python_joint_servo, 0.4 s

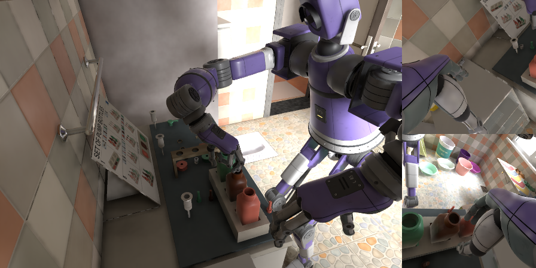R joints 110 4 -76 57 115 -92 -81, 494 86 1017, 2 1 -100, -71 70 0, 44, tips 15 17 124, 24 76 125, 7 77 125, -10 40 64. L joints 112 80 -65 95 99 -76 -12, 492 393 1124, 0 0 -100, -89 46 0, 96, tips 15 12 123, 21 -106 124, 4 -106 125, -13 -107 122. Torso joints 436. Base. Camera 744 548 1497, -30 -76 -57, -92 40 -5
right.servo_j([1.918, 0.069, -1.327, 0.995, 1.998, -1.606, -1.410])
right.gripper.move(0.044)
right.move_thumb(0.015, 0.017, 0.124)
right.move_index(0.024, 0.076, 0.125)
right.move_middle(0.007, 0.077, 0.125)
right.move_ring(-0.010, 0.040, 0.064)
left.servo_j([1.961, 1.402, -1.127, 1.663, 1.730, -1.331, -0.205])
left.gripper.move(0.096)
left.move_thumb(0.015, 0.012, 0.123)
left.move_index(0.021, -0.106, 0.124)
left.move_middle(0.004, -0.106, 0.125)
left.move_ring(-0.013, -0.107, 0.122)
torso.move(0.436)
base.move(0.000, 0.000, 0.000)

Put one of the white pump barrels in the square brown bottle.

right.servo_j([1.929, 0.161, -1.399, 0.988, 1.899, -1.220, -0.901])
right.gripper.move(0.045)
right.move_ring(-0.010, 0.040, 0.065)
left.servo_j([1.964, 1.402, -1.125, 1.662, 1.730, -1.335, -0.204])
torso.move(0.435)
